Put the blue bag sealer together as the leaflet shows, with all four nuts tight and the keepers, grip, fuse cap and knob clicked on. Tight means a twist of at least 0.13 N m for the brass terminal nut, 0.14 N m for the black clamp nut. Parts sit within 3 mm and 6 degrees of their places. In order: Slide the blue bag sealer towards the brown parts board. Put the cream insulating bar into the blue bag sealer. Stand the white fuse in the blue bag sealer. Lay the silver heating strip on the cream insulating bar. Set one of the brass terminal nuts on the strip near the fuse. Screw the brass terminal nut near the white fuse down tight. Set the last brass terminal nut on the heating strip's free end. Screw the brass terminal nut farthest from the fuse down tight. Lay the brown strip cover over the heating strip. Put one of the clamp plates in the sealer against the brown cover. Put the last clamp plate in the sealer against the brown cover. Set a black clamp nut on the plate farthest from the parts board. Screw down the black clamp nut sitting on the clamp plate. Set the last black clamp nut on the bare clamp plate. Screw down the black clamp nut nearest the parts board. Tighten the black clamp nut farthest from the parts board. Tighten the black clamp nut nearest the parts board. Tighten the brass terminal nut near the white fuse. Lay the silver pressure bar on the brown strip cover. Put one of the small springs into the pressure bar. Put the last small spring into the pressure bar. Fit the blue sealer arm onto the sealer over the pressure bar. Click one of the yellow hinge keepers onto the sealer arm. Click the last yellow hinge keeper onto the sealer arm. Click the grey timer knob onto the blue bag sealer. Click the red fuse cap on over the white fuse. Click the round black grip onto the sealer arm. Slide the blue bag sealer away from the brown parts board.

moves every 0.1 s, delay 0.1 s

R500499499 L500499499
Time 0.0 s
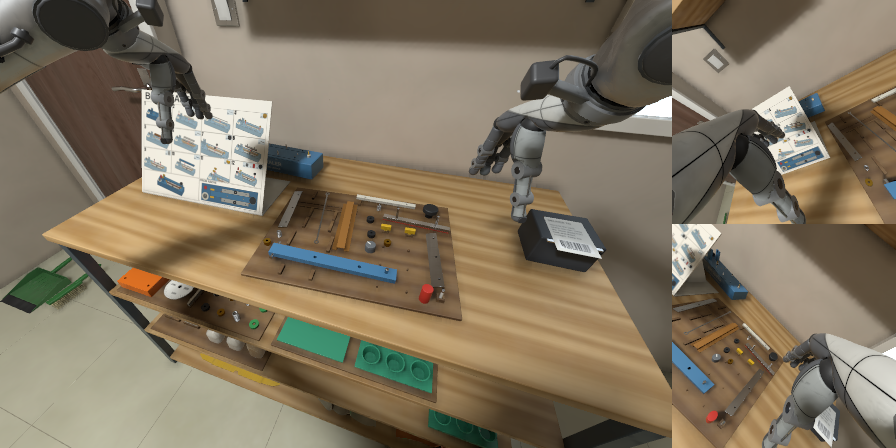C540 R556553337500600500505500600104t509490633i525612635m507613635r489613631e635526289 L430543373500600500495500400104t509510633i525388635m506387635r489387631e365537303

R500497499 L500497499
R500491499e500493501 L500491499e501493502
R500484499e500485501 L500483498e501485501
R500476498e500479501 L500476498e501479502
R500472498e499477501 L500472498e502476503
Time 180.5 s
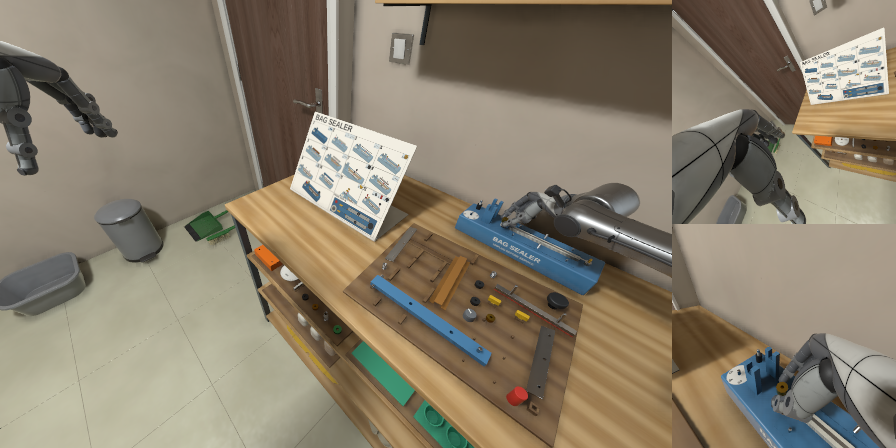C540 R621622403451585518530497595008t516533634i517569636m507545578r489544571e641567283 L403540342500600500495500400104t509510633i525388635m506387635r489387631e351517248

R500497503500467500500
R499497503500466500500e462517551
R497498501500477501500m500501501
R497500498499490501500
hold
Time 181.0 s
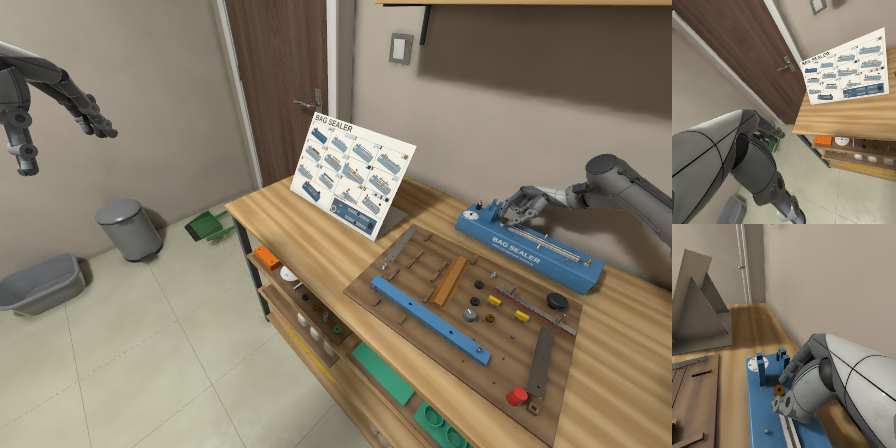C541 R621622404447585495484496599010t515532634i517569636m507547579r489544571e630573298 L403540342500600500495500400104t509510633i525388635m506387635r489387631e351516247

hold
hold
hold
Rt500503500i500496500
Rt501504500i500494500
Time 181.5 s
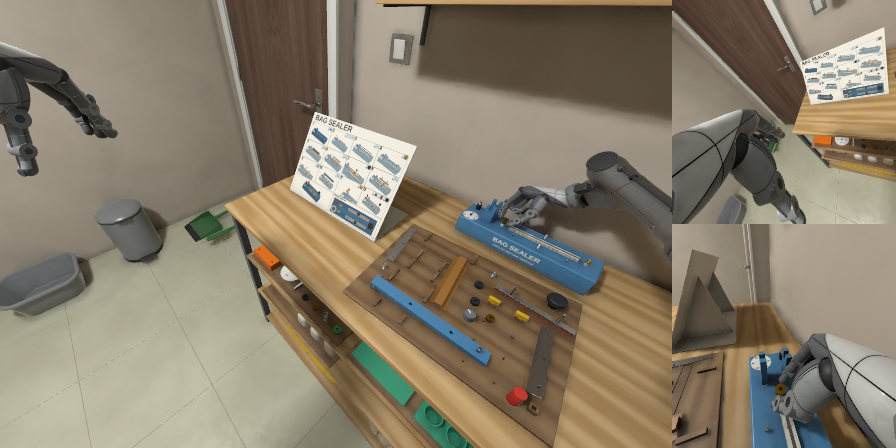C540 R621622404448585493482497598009t516532634i517569636m507547580r489544571e629572299 L403540342500600500495500400104t509510633i525388635m506387635r489387631e351516247

Rt500502500i500494500
Rt500501500i500497500
Rt500505499i501494498
Rt501509497i502490496m500500497r500500497
Rt501512496i502488495
Rt501512496i502489496m500500496r500500497
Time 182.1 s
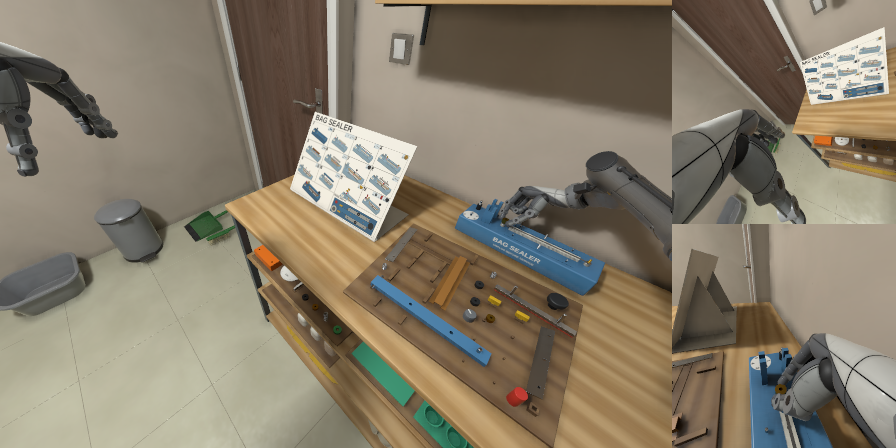C540 R621622404448585493482497598005t516534634i517564635m507547578r489544569e629572299 L403540342500600500495500400104t509510633i525388635m506387635r489387631e351516247

R501498498500508499500t501512497m500500497r500500497
R502499497500522499500t500510498i501491497m500500497r500500497
R501499495501532500500t501509498i501492498m500500497r500500497
R499499494501533500500t501511497i501491497m500500497r500501497
R497500494501532501500t501511497i502490497m500500497r500501497e516500473
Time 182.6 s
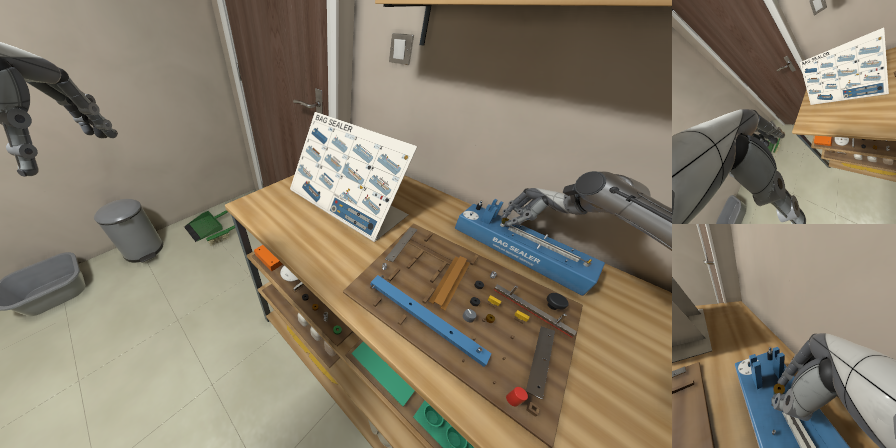C540 R621622404449586510514497599004t516535634i517563635m507547573r489544564e638571288 L403540342500600500495500400104t509510633i525388635m506387635r489387631e351516247

R495500495501532501500t501511497i502488496m500500497r500501497e508516478
R495500496501535501500t501510497m500500497r500501498
R494499496501538500500t500510497m500501497r500501499
R494499497501543500500t500509497r500502499
R494499497501548500500
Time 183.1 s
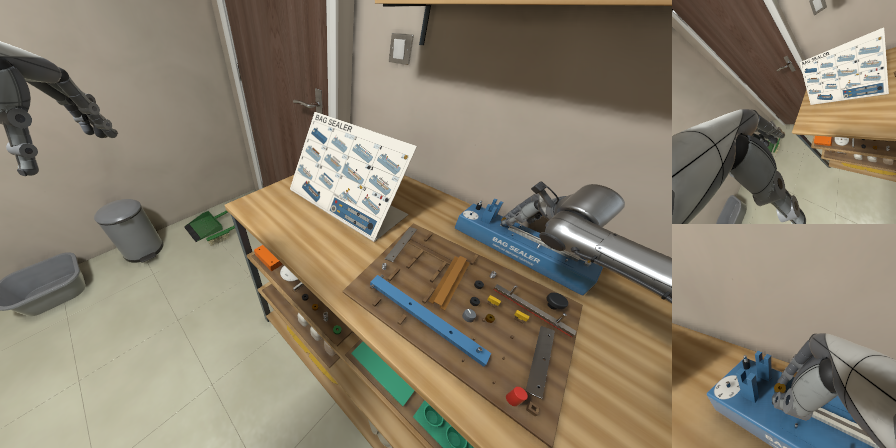C540 R621622403468586540575497566004t516536634i518564636m507548568r489546561e640582278 L403540342500600500495500400104t509510633i525388635m506387635r489387631e351517248

R493499498501551500500e467533536
R493499499501552499500t500510497e457527548
R493499500500550499500e451519553
R493499501499545499500e449512551
R494498500499532499500e459506539
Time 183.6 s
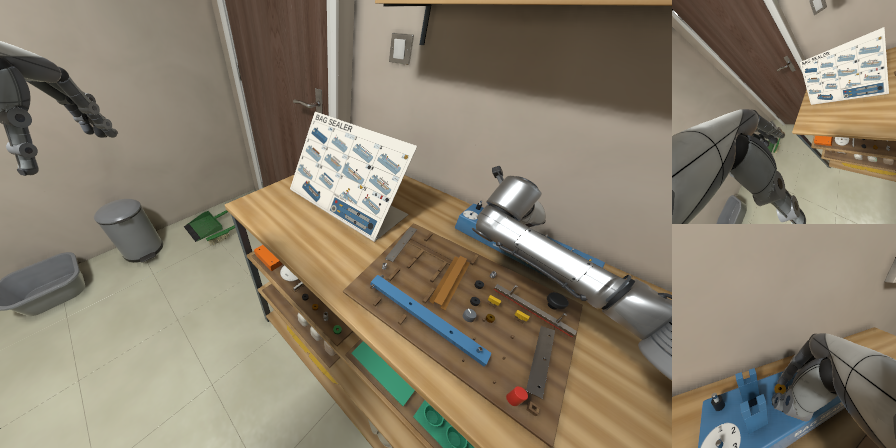C540 R620622403506585553600497492004t516535634i518563635m507549568r489547560e625593294 L403540342500600500495500400104t509510633i525388635m506387635r489387631e351517248

R496498500499516499500e477502521
hold
hold
Rt500509498i501488496
Rt500504499i500494498
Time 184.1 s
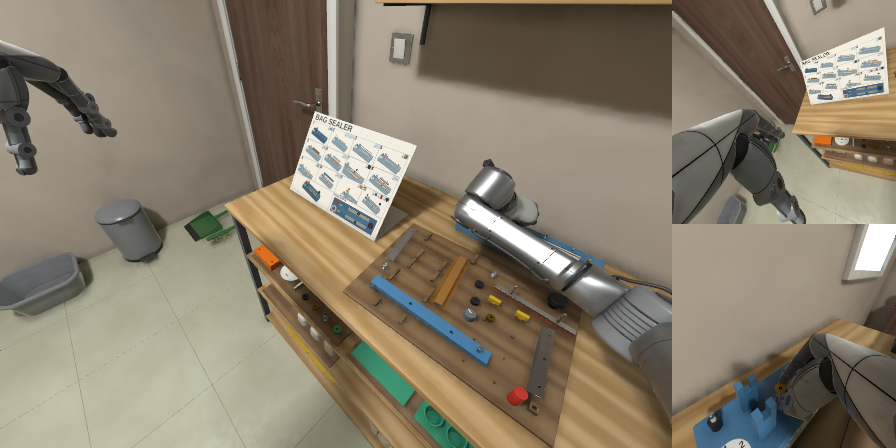C540 R620622402518585549596496471004t516536634i517564636m507549568r489547560e615594303 L403539342500600500495500400104t509510633i525388635m506387635r489387631e351516248

R499499500500499500500t500500499i501500500
R499499500500497500500t500499500i501500500
R500499499500494500500i501500500
R502499499500483500500t500499500i500500499
R504499498500471500500t500498500i500500499
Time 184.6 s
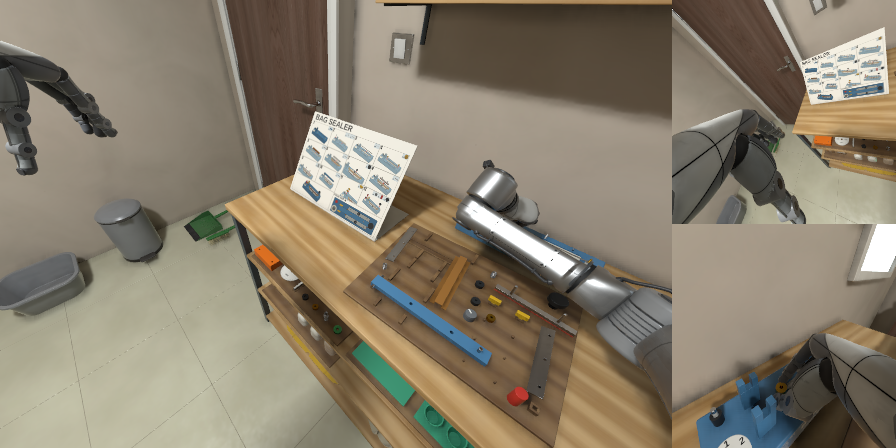C540 R620622403513585551598496483007t516535634i517568636m507549568r489547560e619594300 L403540342500600500495500400104t509510633i525388635m506387635r489387631e351516248

R505500498500460501500e543486458
R506500498500452501500t500499500e545479453
R506499499501449501500i499500500m500500501r500500501e540475455
R505498500501449501500i499502500m500501503r500498504e532471465
R504498501500452501500t500499501m500500505r500499505
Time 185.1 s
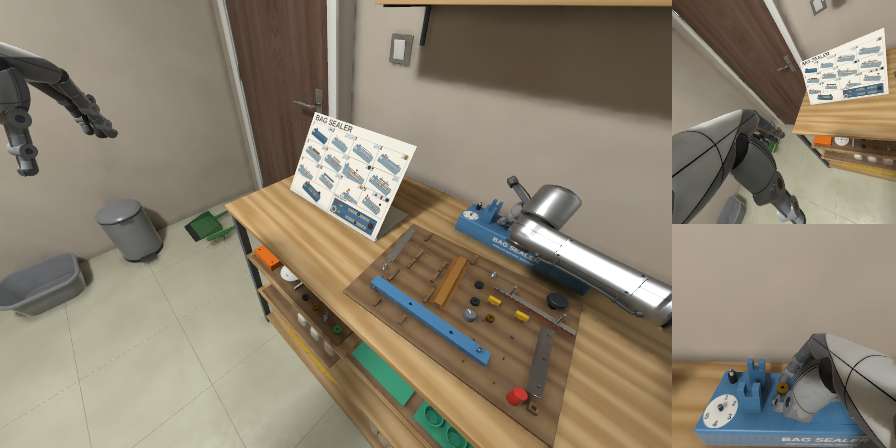C540 R620622403476586546585496552008t516534633i517568636m507549569r489547561e635587283 L403540342500600500495500400104t509510633i525388635m506387635r489387631e351516248

R504498501500456501500m500498508r500499506
R504497501501460501500r500499506
R505497501501466501500i500499500m499501504r500498505
R505496502501469501500m499500502
R503496503501469501500m500500502r500499502
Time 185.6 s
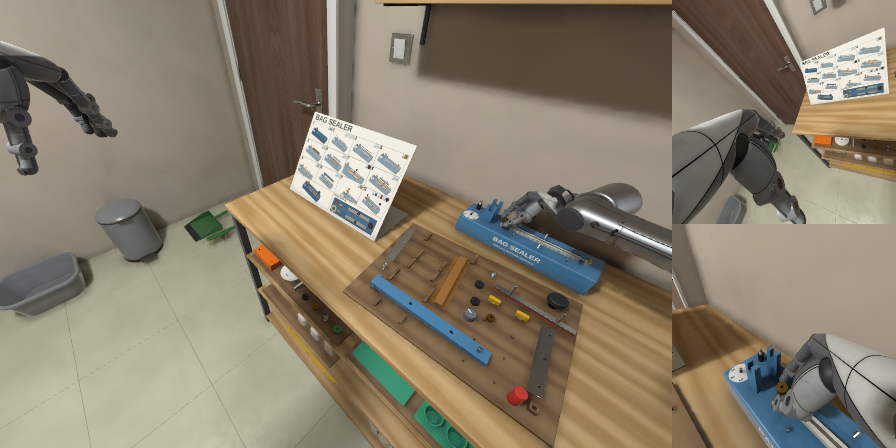C540 R621622403451586515525497597010t516533634i517569636m507548578r489544570e641569283 L403540342500600500495500400104t509510633i525388635m506387635r489387631e351517248

R501497504500466500500m500500502
R499498503500466500500m500500502
R496497501500478501500
hold
R499498497
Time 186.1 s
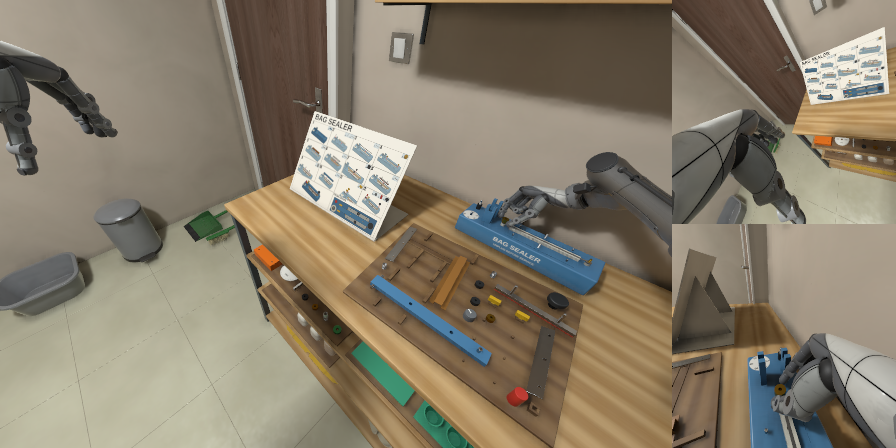C541 R621622404447585494483496598010t515532635i517569635m507547580r489543571e630572298 L403540342500600500495500400104t509510633i525388635m506387635r489387631e351517247

hold
Rt501503500i500498500
Rt501506500i500495500
Ri500495500
Rt500500499i500495500
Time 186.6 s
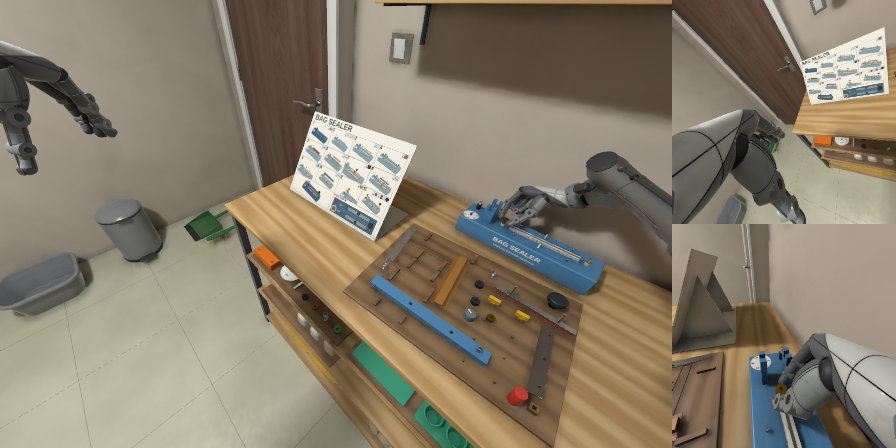C540 R621622404448585494483497598006t516534635i517566636m507547580r489543571e630572298 L403540342500600500495500400104t509510633i525388635m506387635r489387631e351517248

Rt501505499i501497499
Rt501509498i501493498m500500499r500500498
Rt502514496i502490496m500500496r500500497
Rt502514496i502489496r500500497
R501499499500503500500t501514496m500500497r500500497
R502498498500516499500t501513496m500500497r500500497
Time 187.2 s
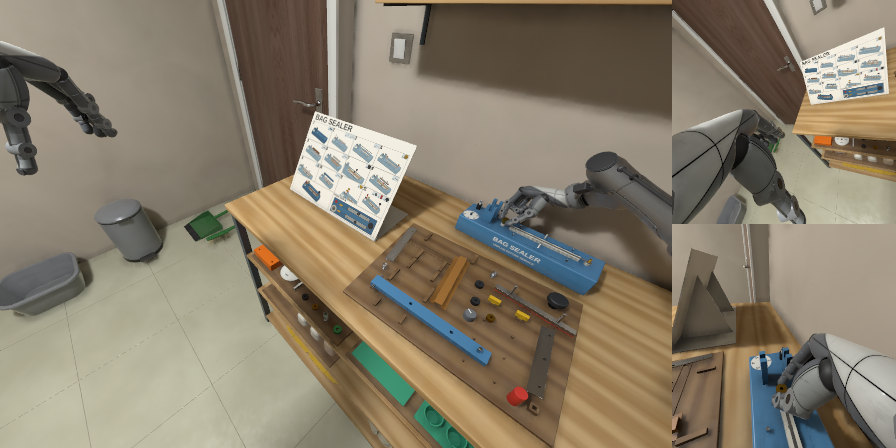C540 R621622404448585494484497599004t516535635i518563635m507547576r489543568e630572298 L403540342500600500495500400104t509510633i525388635m506387635r489387631e351517248

R501498496500528499500t501513496i501490497m500500497r500500497
R501499494501532500500t502514496m500500497r500500497
R500499495501531501500t502514496m500500497r500501497
R498500495501530501500e512501477
R495500495501531501500t501513496m500500497r500501498e505521483
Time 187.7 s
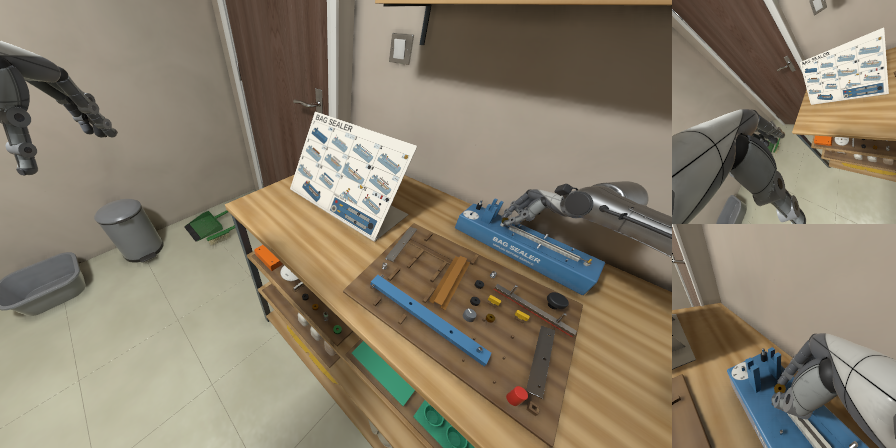C540 R621622403453586520535498593003t516536634i517564636m507547572r489544563e642568281 L403539342500600500495500400104t509510633i525388635m506387635r489387631e351517248

R495500496501535500500e498533490
R495500496501538500500t501511497m500501497r500501498e492534499
R495499497501544500500e484535512
R495499498501549500500e475534527
R494499498501552500500e465531540
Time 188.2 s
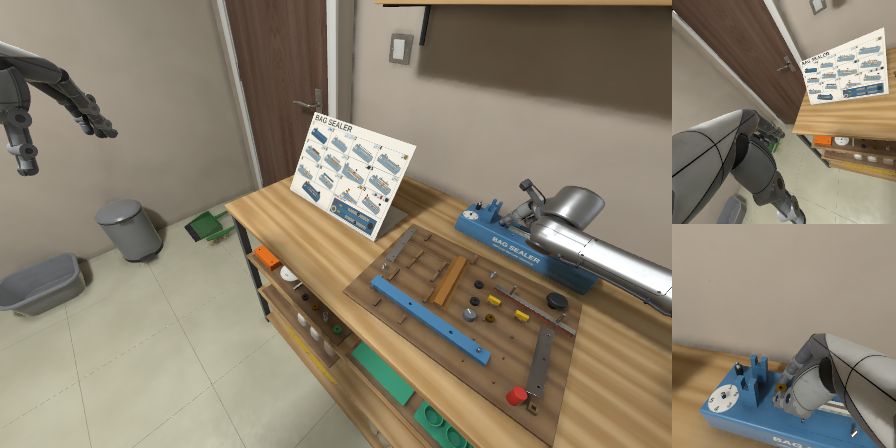C540 R620622403474585545584497554003t516537634i517565636m507548568r489546561e640580279 L403540342500600500495500400104t509510633i525388635m506387635r489387631e351516248

R493499499500552500500e456525550
R494499500499548500500e451518552
R494499500499542499500e451512548
R496499499499527499500
hold
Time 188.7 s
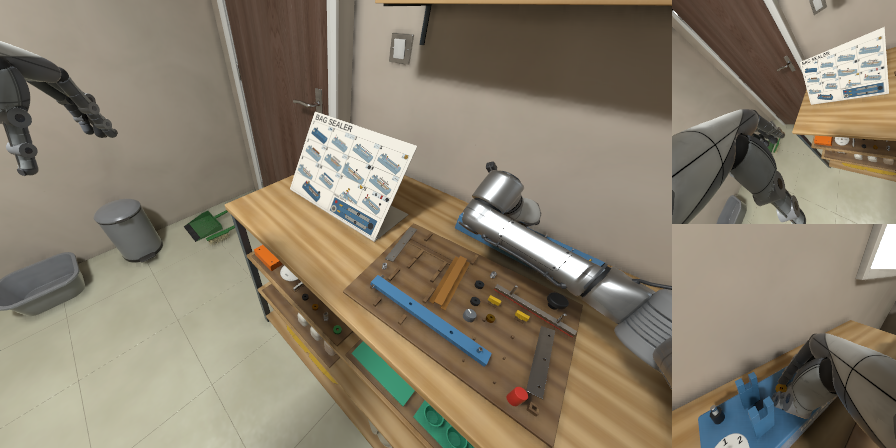C541 R620622403517584551596497474003t516538634i517565636m507548568r489546561e618592302 L403540342500600500495500400104t509510633i525388635m506387635r489387631e351516247

R500499498498503500500t501510497i502486495r500501500
R500499498t500506498i501490497
Rt500503499i500494498m500500501
Rr500500501
R499499499500499500500t500502500i500498500
Rt500501500i500499500m500500499r500500499
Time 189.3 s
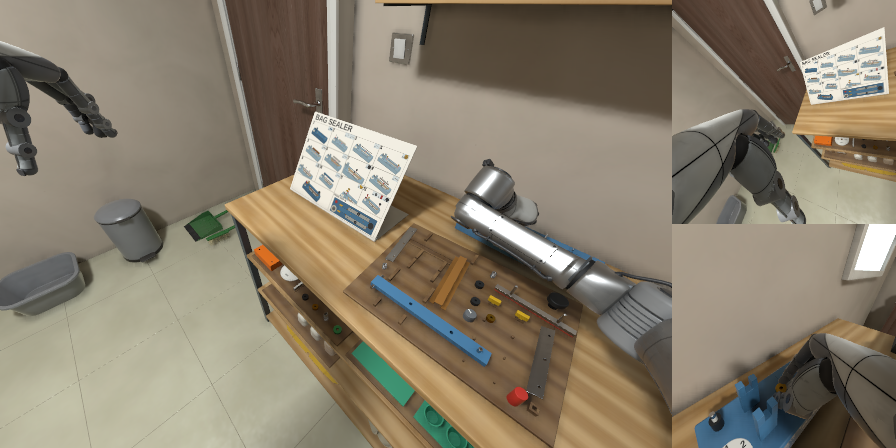C540 R620622403518585549596496471004t516537634i517566636m507548569r489546561e616592303 L403540342500600500495500400104t509510633i525388635m506387635r489387631e351516247

R500500498500498500500t500499500i500499500r500500499
R501500498500495500500i501500500
R502500499500484500500t500498500i500500499
R503499499500472500500t500497500i500502499
R506499498500460501500t500497500i500502499e542486459
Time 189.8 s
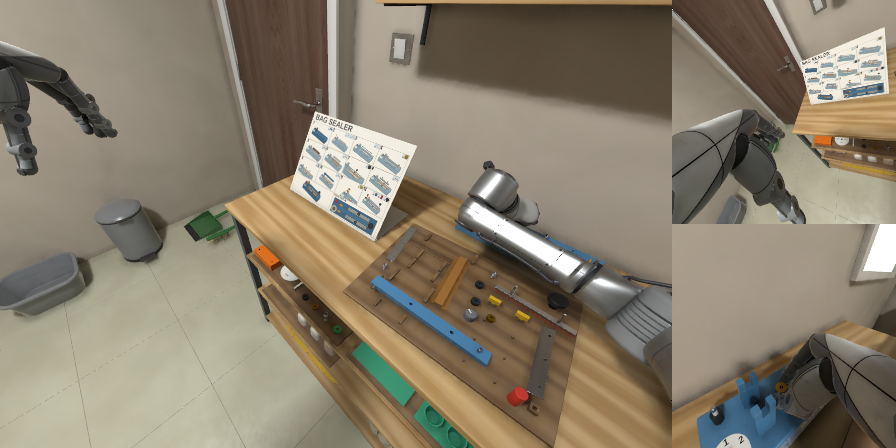C540 R620622403513585551598496482006t516536634i517568636m507548568r489546560e620592300 L403540342500600500495500400104t509510633i525388635m506387635r489387631e351516247

R506498498500453501500e545479453
R506498499501449501500t500499500m500500502r500499502e540474455
R505498500501449501500t500499500i499500500r500499505e531471464
R504497501501452501500i500499500m500499507r500497507
R504498501501455501500i500499500m500499505r500498507
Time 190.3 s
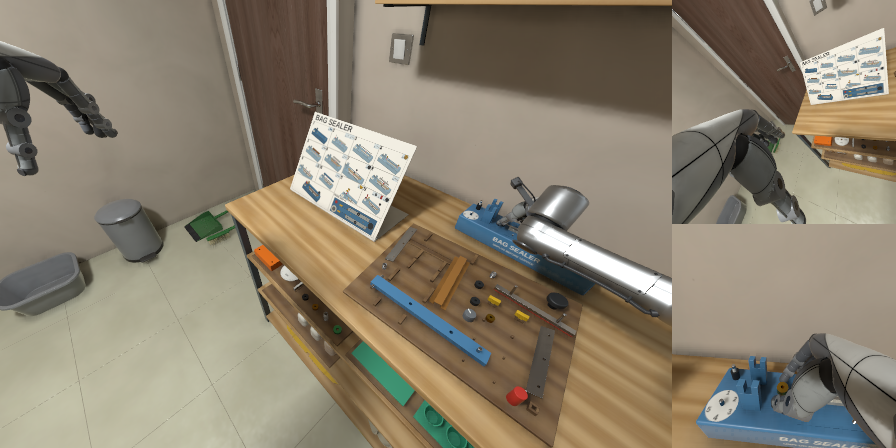C540 R620623403473586543581497558010t516533634i517570635m507548569r489545563e639582281 L403540342500600500495500400104t509510633i525388635m506387635r489387631e351516248

R504497501501460501500m500497505r500499505
R505496502501466501500m500498504r500500503
R505495502501470501500r500500502
R502496503501471500500m500500502e486503526
R500496503500468500500m499501502e476516536
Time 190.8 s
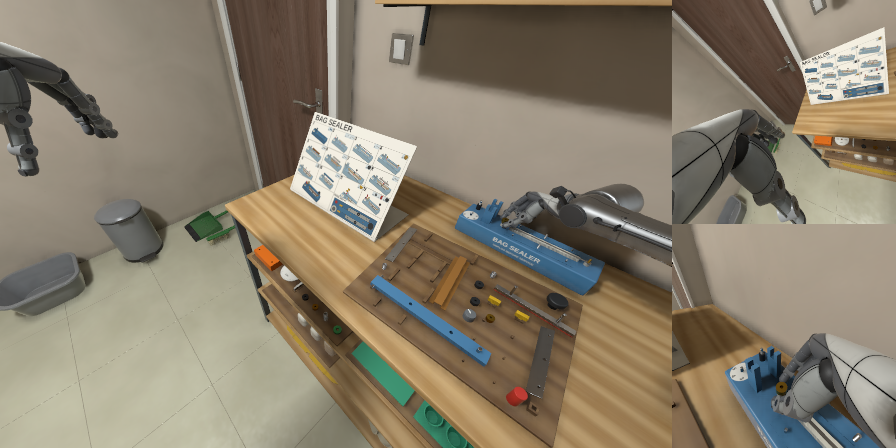C540 R621622403450585514522497598009t515532634i517570635m507545577r489543571e640568285 L403540342500600500495500400104t509510633i525388635m506387635r489387631e351517248

R500497503500466500500e464518550
R498497501500475501500
R496499499500488501500m500501501
Rm500501501
Rm500501501
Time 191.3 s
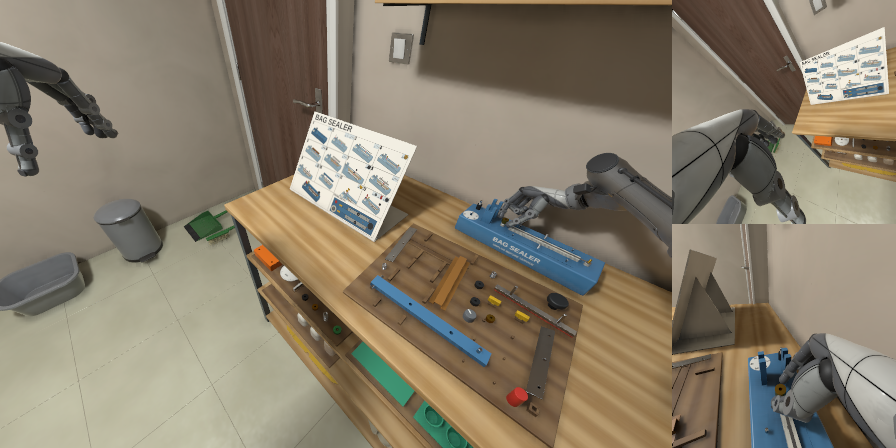C541 R621622403447585494483496598009t515532634i517569635m506546579r489543571e630572298 L403540342500600500495500400104t509510633i525388635m506387635r489387631e351516247

hold
hold
Rt501503500i500498500
Rt501505500i500496500
Rt501505500i500496500
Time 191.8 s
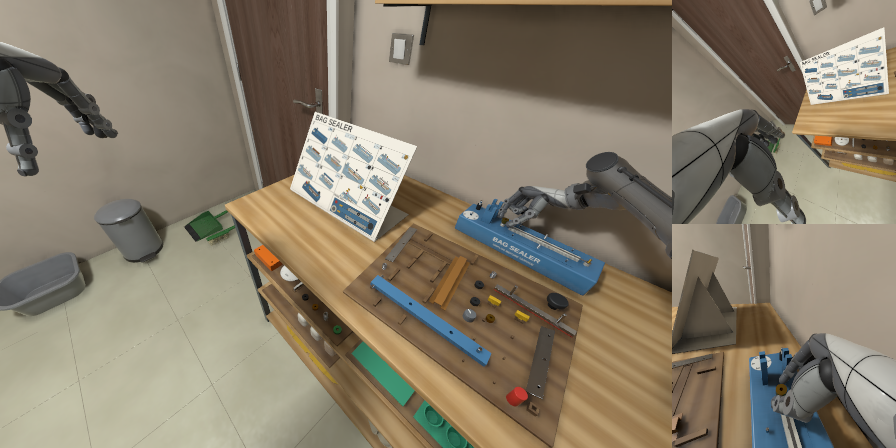C540 R621622404447585494482496598009t516533634i517568635m507547580r489543571e630572299 L403540342500600500495500400104t509510633i525388635m506387635r489387631e351516247

Rt500500499i500495500
R500499499t500499499i500495500
Rt500505499i500497499
Rt501511498i501494498m500500498r500500498
Rt502515496i502491496m500500496r500500497
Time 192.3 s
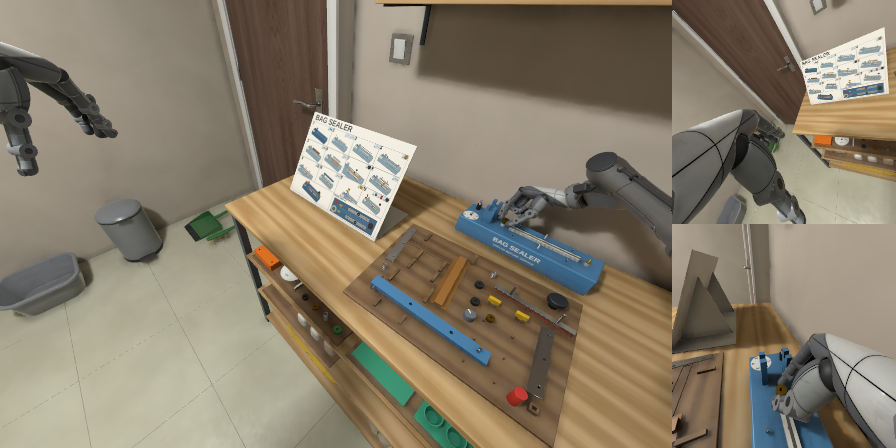C540 R621622404447585494482496598006t516533634i517564636m507547580r489543571e629572299 L403540342500600500495500400104t509510633i525388635m506387635r489387631e351516247

R501499498500506499500t502514496r500500497
R502499498500519499500t501513496i501490496m500500497r500500497
R502498496500530499500t501513497i501491497m500500497r500500497
R501499495500533500500t501513496m500500497r500500497
R500500495501532501500t501513496m500500497r500501497e518493471
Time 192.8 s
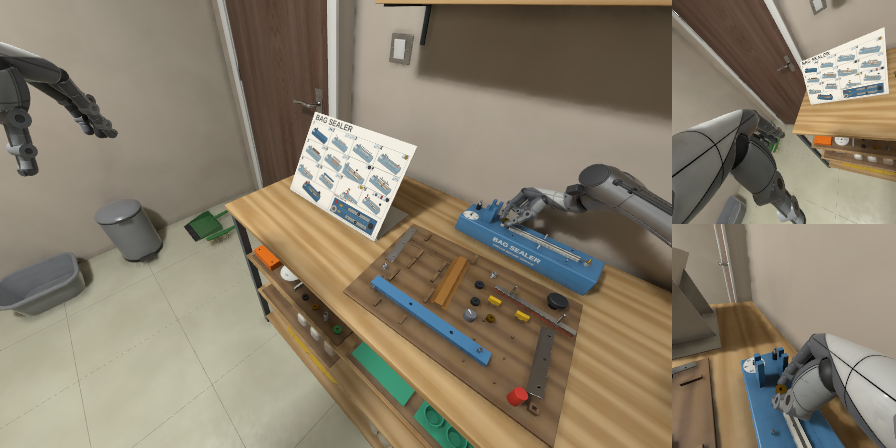C540 R621622404449586505505497600004t516534634i517563635m507547575r489543566e637571289 L403540342500600500495500400104t509510633i525388635m506387635r489387631e351516247

R498500495501531501500t501513497m500500497r500501497e510511477
R497499495501533500500
R497499495501537500500t501511497m500500497r500501498
R497499496501542500500
R496499496501547500500t500509497i501488496m500501497r500501498
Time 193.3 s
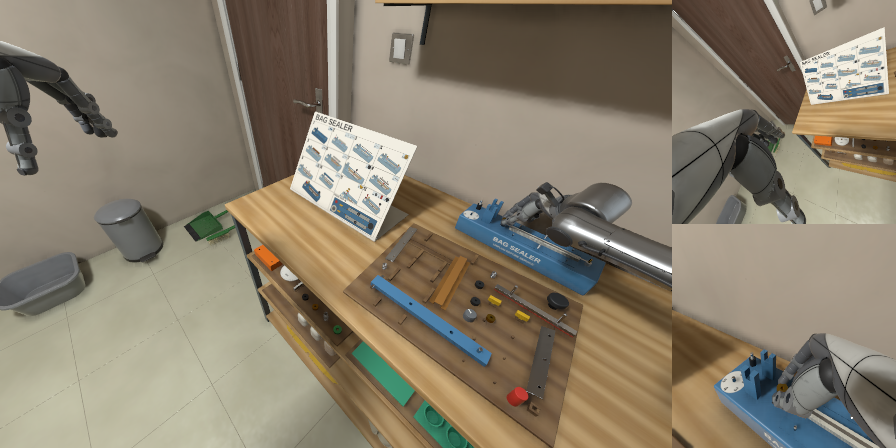C540 R620622403463586536566497575002t516538634i517565636m507547570r489545562e641579278 L403540342500600500495500400104t509510633i525388635m506387635r489387631e351517248

R496499497501551500500
R495499497501552499500e461528544
R495499498500551499500t501510497r500501500e454520551
R495498498499547499500e450514551
R495498498499537499500t501510497e455509543
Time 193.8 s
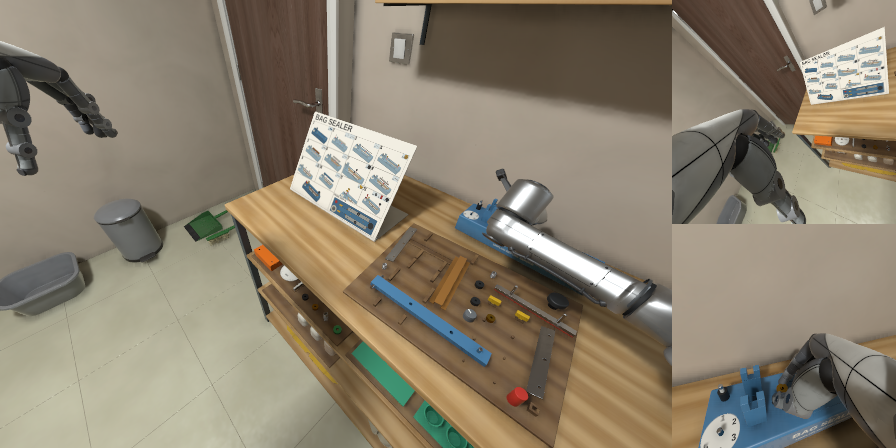C540 R620622403504585553600497497003t516537634i517564635m507548568r489546560e622593297 L403540342500600500495500400104t509510633i525388635m506387635r489387631e351516247

R496498498499521499500t501511497e473503525
Rt501510497
Rt500510497
Rt500510497
Rt500506498i501493498
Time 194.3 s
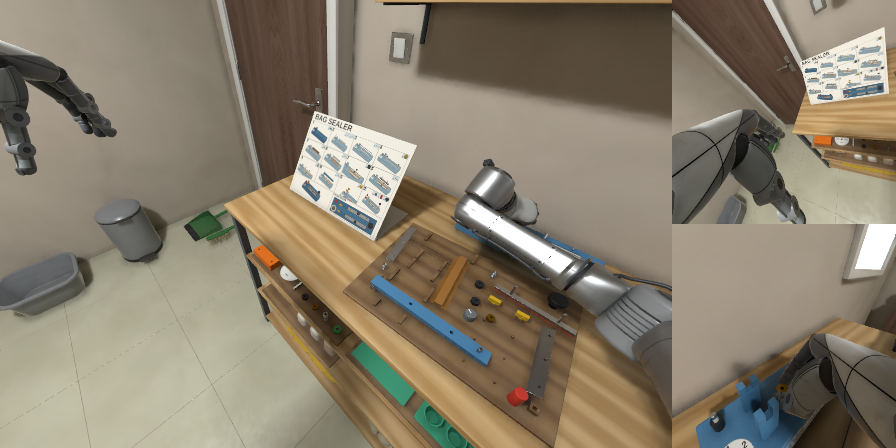C541 R620622403518585550596497471003t516537634i517565635m507548568r489547561e616593303 L403539341500600500495500400104t509510633i525388635m506387635r489387631e351516247

R499498497499499500500t500501500i500499500
R499499497499498500500t500499500i500501500
R500499498499497500500
R501499498500492500500t500499500
R503499498500480500500t500499500i500500499
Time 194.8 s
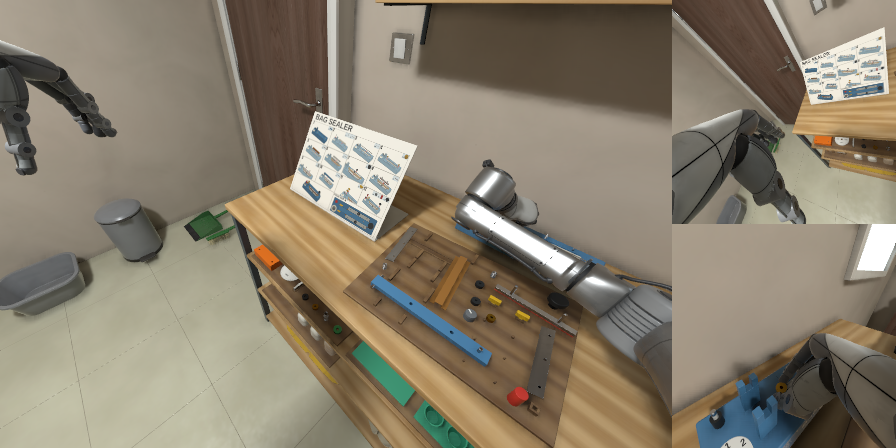C540 R620622403517585550596496474006t516536634i517568636m507548568r489547561e616593303 L403540341500600500495500400104t509510633i525388635m506387635r489387631e351516247

R504499498500467500500t500497500i500501499
R506499498500456501500e543485456
R506499499500450501500m500500501r500499501e544477453
R505499500500448501500t500499500m500499505r500498505e537472460
R504499500500450501500r500497507e528470470
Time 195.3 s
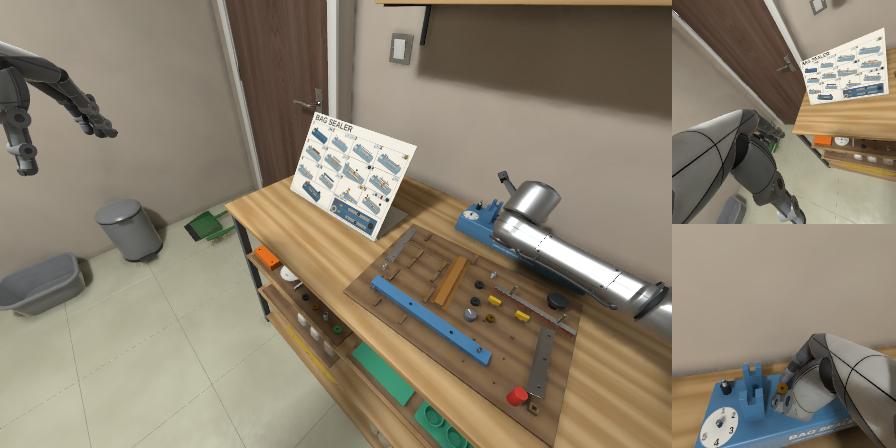C540 R620622403486586550594496533009t516533634i517569635m507548568r489546561e633588286 L403540342500600500495500400104t509510633i525388635m506387635r489387631e351516248

R504497501501454501500m500499508r500498507e519467483
R504497501501458501500m500500505r500499505
R505496502501463501500m500501504r500500503
R505496502501467501500m500500502
R504496502501470501500m500500502r500500501
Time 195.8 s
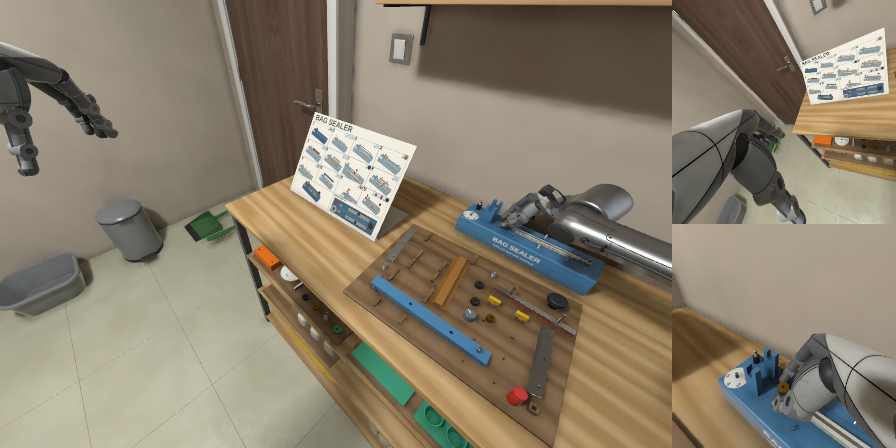C540 R620623403453586522538497593010t516532634i517570635m507547577r489543570e642569281 L403540342500600500495500400104t509510633i525388635m506387635r489387631e351516248

R501496503501470500500m500500502e482510530
R500497504500467500500m500500502
R499498502500467501500
R497498501500478501500
hold
